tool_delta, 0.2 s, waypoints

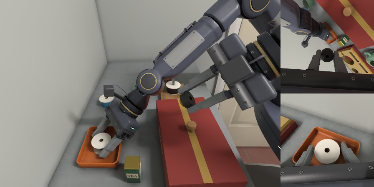R -139 391 312, -68 64 -35, -46 0 89, 66. L 83 206 261, -72 66 19, 34 59 -73, 30. Base. Camera 415, -4 58 81, 100 6 0

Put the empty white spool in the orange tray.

R507500494501500499500 L500500500499501499470 B500501501
